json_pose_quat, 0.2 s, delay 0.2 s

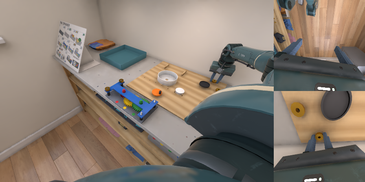R 279 -791 24, 6 -14 -99, 92 40 0, 26. L 290 269 150, 0 0 -100, 0 100 0, 110. Base. Head -36 42. Camera 97 -49 455, 60 -44 -67, -59 -81 0
{"right": {"position": [0.279, -0.791, 0.024], "rotation": [0.065, 0.546, 0.834, -0.044], "gripper": 0.026}, "left": {"position": [0.290, 0.269, 0.150], "rotation": [0.000, 0.000, 1.000, 0.000], "gripper": 0.110}, "base": [0.000, 0.000, 0.000], "head": [-0.629, 0.730]}

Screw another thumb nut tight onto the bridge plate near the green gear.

{"right": {"position": [0.282, -0.758, 0.074], "rotation": [0.064, 0.550, 0.832, -0.045], "gripper": 0.014}}
